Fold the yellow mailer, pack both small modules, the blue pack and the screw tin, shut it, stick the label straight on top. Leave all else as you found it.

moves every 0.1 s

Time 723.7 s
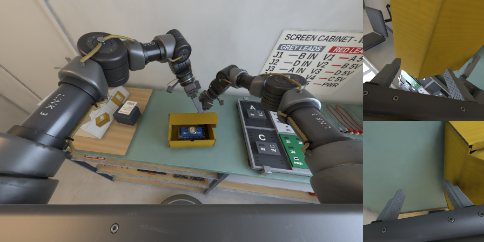C552 R523645383450586499502500400078e581564328 L522605348544578455498551586087e452539328 E500552

hold
hold
L502500499
hold
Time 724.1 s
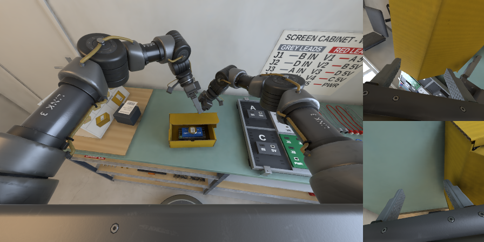C552 R523646383450587499502500400078e581564328 L522606348544578455498551586087e452539328 E500552

L499502499
R498499497 L497509492
R497499495 L497518485502500501500
R498499494 L498523481508500501500
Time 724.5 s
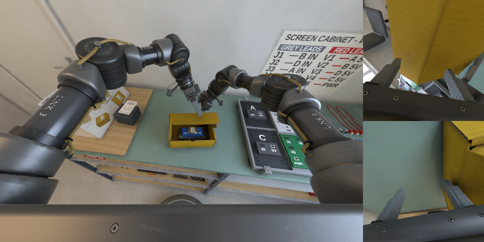C552 R523645382450587499502500400078e582564328 L521609345543578456497550586087e448542328 E500552

R499499495 L499522481514500500496
L499519485519500500500
L500516490522500500490
L500515494525500501500
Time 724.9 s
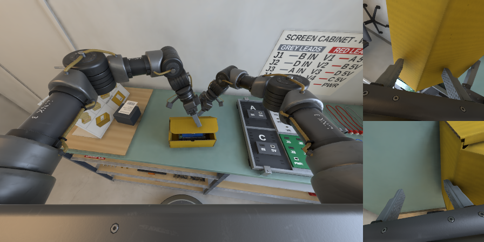C552 R523645381450587499502500400078e584565328 L521617339543587475497529596077e436548330 E500552

L500516495526500501494
L500516496526500501500e492499500
L500515498526500501493
R500500500500499500503 L500512500524500500500
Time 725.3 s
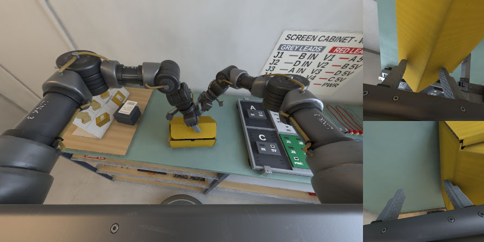C552 R523645381450587499502500400078e584564328 L521623337542591507497494600064e432548330 E500552

R500500500500499501503 L500512501523500500494
R500500500499500500503 L500511502521500501500
L500510502519500501496
L500508501516500501500
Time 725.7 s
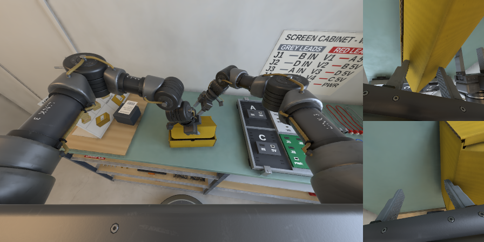C552 R523645381450587499503500400081e583564328 L521626337542586530497469595055e435551330 E500552

L499507502513500501500
L499504502508500501500
hold
hold
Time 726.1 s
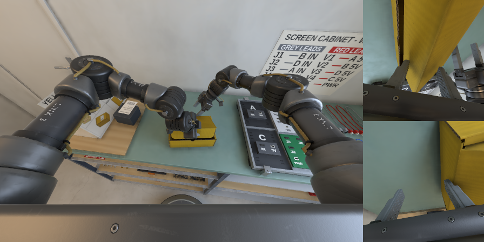C552 R523645381450587499503500400081e583564328 L521628337542581542497455589055e437552330 E500552

L500506502505499501500
L501510501509499501500
L501513500510499501500
L501512499509500501500
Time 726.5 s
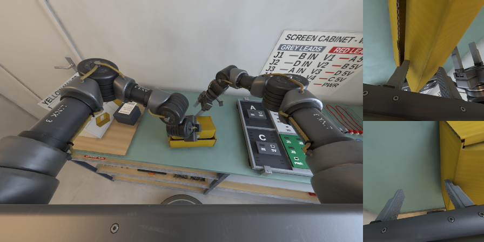C552 R523645381450587499503500400081e583564328 L521631337541578547497449586055e441555330 E500552

L500510499508500500500
L500507499503500500505
L500503499490500500500e491496501
L500499498476500500505
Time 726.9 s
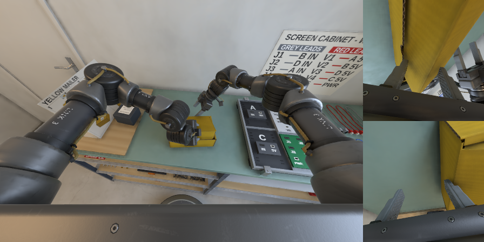C552 R523645381450587499503500400081e583564328 L521634335541577549497447585061e441557329 E500552

L500497497469500500500
L500497495468500499500
L500499495470500499500
L500503495473500499500
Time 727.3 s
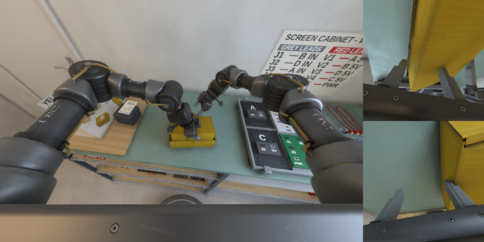C552 R523645381450587498503500400081e583564328 L522633334542589519497481598065e433556330 E500552

L500508496480500499500
L500513497486500499500
L500515498
L500514498497500500500
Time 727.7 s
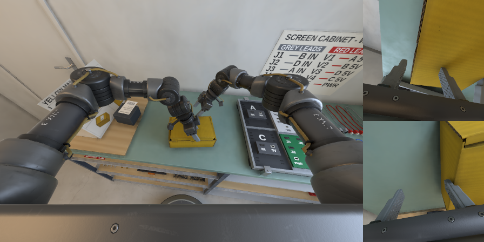C552 R523645381450587498503500400081e583564328 L522637333543590496497506600064e432560329 E500552

L500511499
L500509500
L500506500
hold
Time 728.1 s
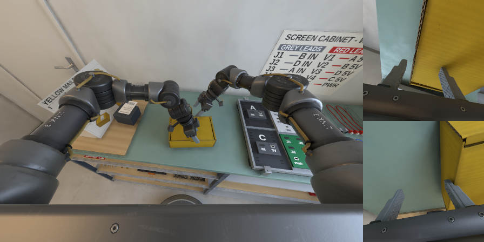C552 R523645381450587498503500400081e583564328 L522640332543590495497507600064e433563329 E500552

hold
R508481506503497501497 L489483498e489485501
R518463510507494501491 L476465495e475471501
R534458505514488502500 L458462493
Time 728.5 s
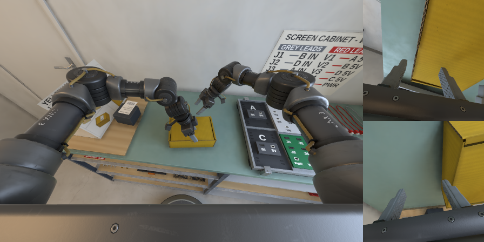C552 R526638383449586500506504400072e586560327 L517634331543590496497507600064e428557329 E500552

R545469493518483503494 L445475488
R555475487521481503500e572485473 L437482488
R556478487522482503494e569486468 L436484488
R556480485522483503500e565488462 L435485489
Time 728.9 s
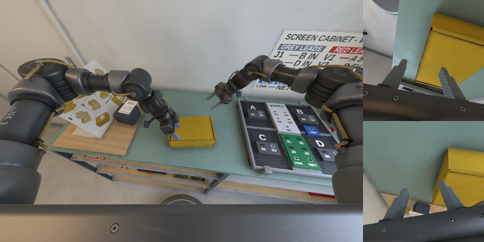C552 R545627380445583511529531409060e612553318 L494625327543590496496506600064e405551325 E500552

R555481484523485502495 L434485488
R554482481523487502500 L434485488
R554483480524489501495 L435484488
R555484479524491501500 L435485488e443487457
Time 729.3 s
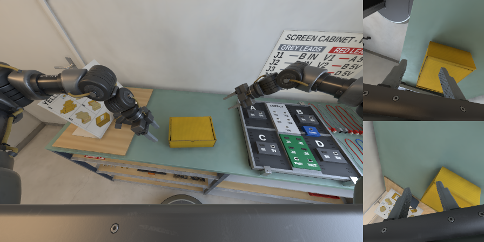C552 R567620373440576526543558431050e636552300 L469620323543590496496507600064e380548312 E500552

R555485478524493501494 L436485488
R555486476524495502500 L438485488
R554487475525496502496 L443487489
R551487477524496501500 L464492493
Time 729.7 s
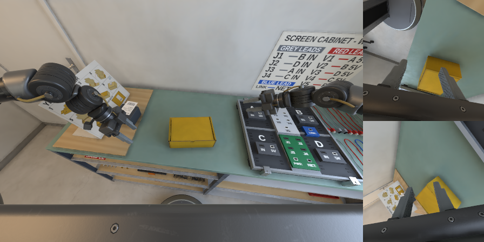C552 R589615364437563545547578457040e653554274 L445615318543590495497507600064e361545293 E500552

R545489479521496501500 L486496497
R530494488513498501500
R513499496505499501500 L500500502
hold
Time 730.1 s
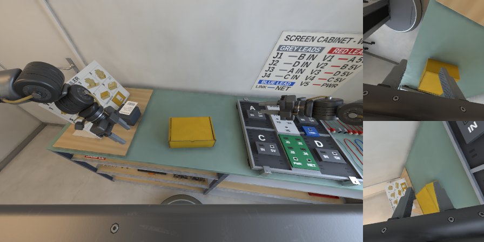C552 R601612358434552554547585475040e657555260 L441614318543590495497507600064e358545290 E500552

R498500501500500500500
hold
hold
R501500499 B500500502
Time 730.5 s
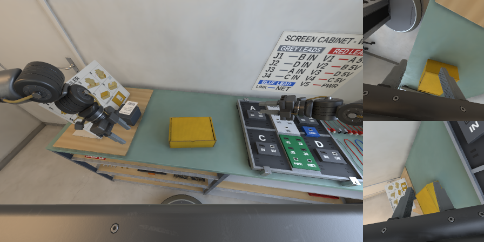C552 R602612358434552554547585476040e658555260 L441614318543590495497507600064e359545290 E500552

B500500508
B500500517
B500500527
R497499501 B500500535
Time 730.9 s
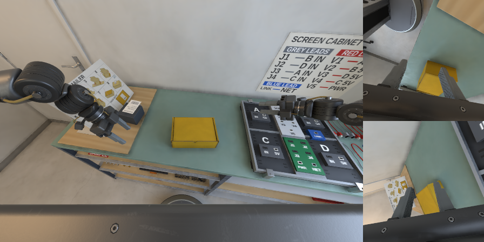C552 R601612358434552554547585475040e657555260 L441614318543590495497507600064e358545290 E500552

B500500543
L499500499 B500500550
B500500557
R499500500 B500500564
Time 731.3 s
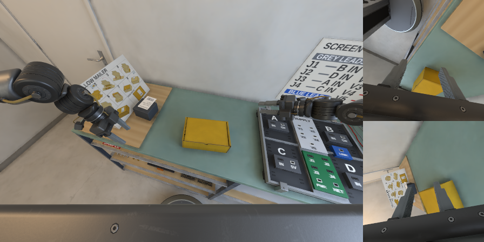C552 R601612358434552554547585475040e657555260 L441614317543590495497507600064e358545289 E500552

B500500570
B500500575
B500500578
R499499500 B500500580
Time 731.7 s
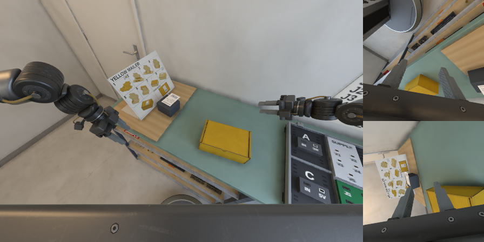C552 R601612359434552554547585475040e656555265 L441614317543590495497507600064e356545285 E500552

L500500499 B500500583
R499499500500499500500 B500500584
B500500585
B500500584
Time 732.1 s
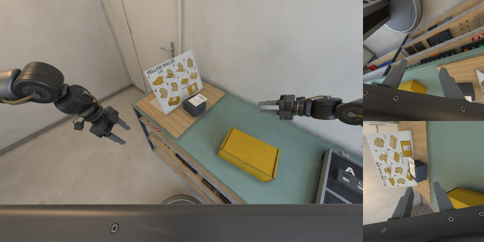C552 R601612359434552554547585476040e657555261 L441614317543590495497507600064e358545289 E500552

B500500583
R500500499 B500500579
R501500499 B500500577
B500500572
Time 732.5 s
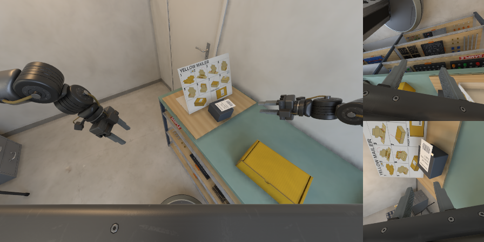C552 R601612359434552554547585476040e657555261 L441614317543590495497507600064e358545289 E500552

B500500565
B500500559
R501500499 B500500553
B500500545
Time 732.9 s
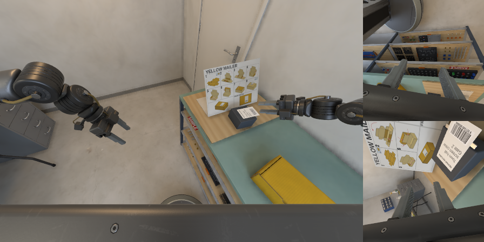C552 R601612359434552554547585476040e657555260 L441614317543590495497507600064e358545289 E500552

B500500537
R501500499500501500500 L501500500 B500500528
B500500520
R502500499 B500500512
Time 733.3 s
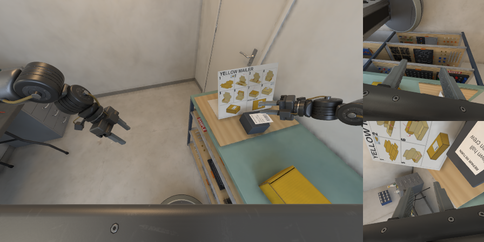C552 R601612358434553554547585475040e658555260 L441615317543590495497507600064e359545289 E500552

R502500499 L501499501
hold
hold
hold
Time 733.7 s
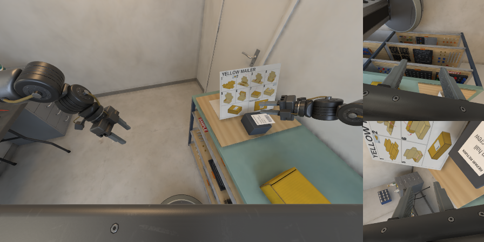C552 R601612358434552554547585475040e657555260 L441614318543590495497507600064e358545290 E500552

hold
R521508499504498500497
R542517499508497500500
R557523498510496500500
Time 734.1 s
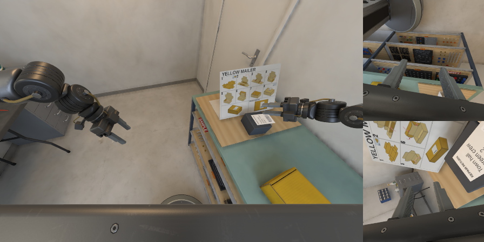C552 R609615358433550555548586480039e658556258 L441614318543590495497507600064e359545290 E500552

R557524498510496500495
R555523499510496499500
R553522499510496499500
R550520500510496499500
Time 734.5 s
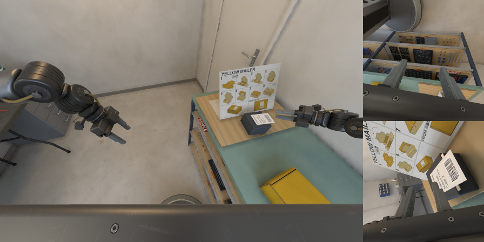C552 R628623357430544557549587493034e657561260 L441614318543590495497507600064e358545290 E500552

R546519499509496500500
R538516499507497500500
R529513499505498500497
R516507500
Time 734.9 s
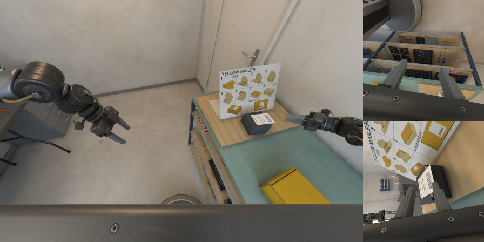C552 R645630357427538558549587506034e653572267 L441614318543590495497507600064e358545290 E500552

hold
hold
hold
hold
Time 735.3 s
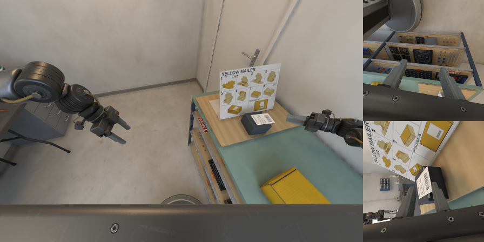C552 R648631357427537558549587507031e653573268 L441614318543590495497507600064e359545290 E500552

hold
hold
hold
hold
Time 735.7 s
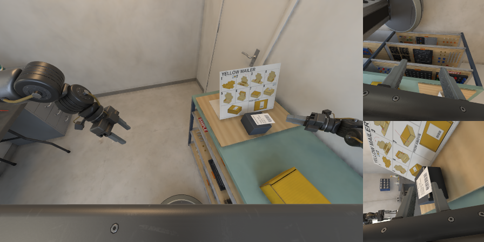C552 R648631357427537558549587507031e652573267 L441614318543590495497507600064e359545290 E500552

hold
hold
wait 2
R489516508
R478530515501500500500
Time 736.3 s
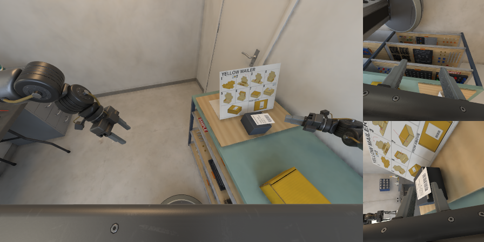C552 R646635359427537558549587507031e652574269 L441614318543590495497507600064e359545290 E500552

R470529517
R473515514
R478504509
R483500505500501499489
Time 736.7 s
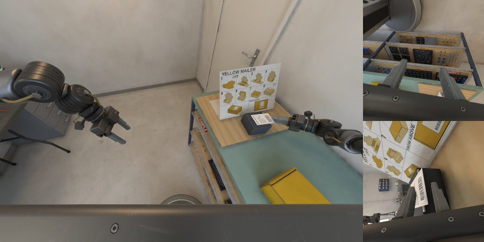C552 R636641363427536558549587508031e649579272 L441614318543590495497507600064e359545289 E500552

R491498502
R496497501500500500478
R498497500
R498496500500500500487
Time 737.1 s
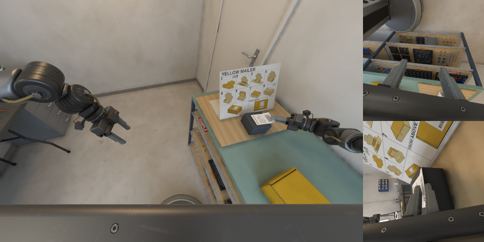C552 R634640364427536559550587508004e649577272 L441614318543590495497507600064e359545290 E500552

R499496500
R499500500
R500501501
R500501500
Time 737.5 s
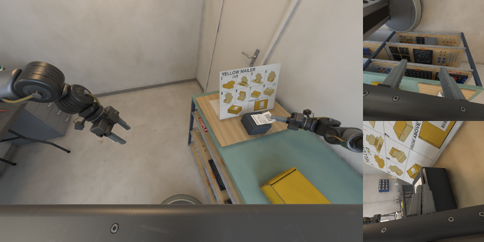C552 R633638364428536559550587507000e650576271 L441614318543590495497507600064e359545290 E500552

R500501500500500500500
hold
hold
hold
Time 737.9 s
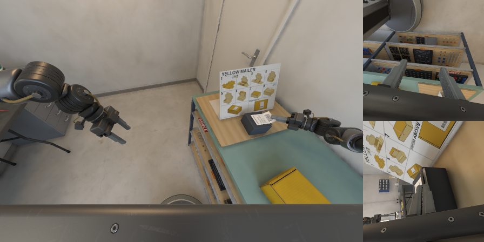C552 R633638364428536559549587507000e650576271 L441614318543590495497507600064e359545290 E500552

R499495500
R498489500
R496482499
R494480499
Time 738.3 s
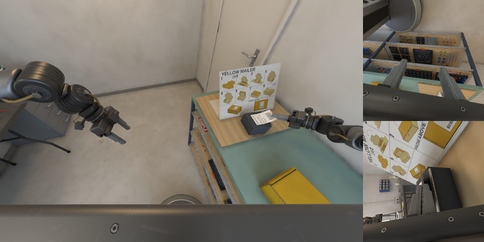C552 R632634364428536559549587507000e652573270 L441614318543590495497507600064e358545290 E500552

R495479498
R496479499
R499473499
R501466500
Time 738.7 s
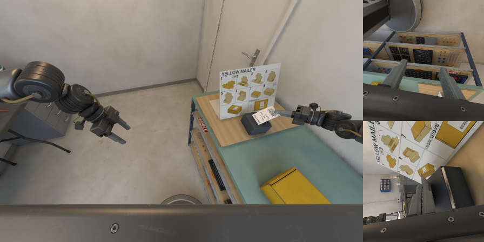C552 R631624363428536559550587507000e654567266 L441614318543590495497507600064e359545290 E500552

R505455503500505500500
R506446506500511500500
R504441508500518500500
R502439510500523500500
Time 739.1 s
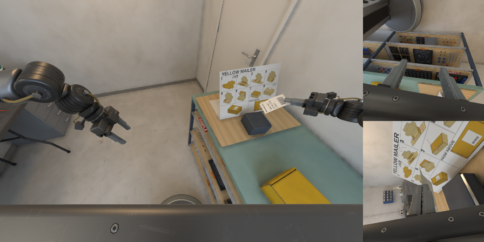C552 R633603366439536571550587498000e658558257 L441614318543590495497507600064e359545290 E500552

R501439510500525500500
R500440510500525500500
R500440511500526500500
R500440511500526500500
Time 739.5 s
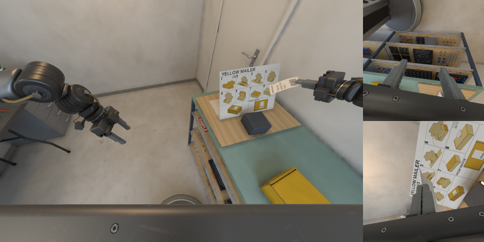C552 R633580371467537587546587481000e660552247 L441614318543590495497507600064e359545290 E500552

R501440510500526500500
R501441509500525500500e498487516 Le500500499
R502443508500524500500e495484526
R502448507500522500500e493480530
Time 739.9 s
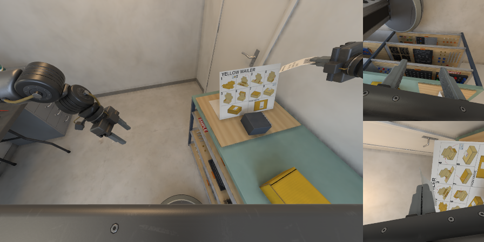C552 R634557374498536593537587467000e659548252 L441614318543590495497507600064e359545290 E500552

R501467504500515499500
hold
hold
hold
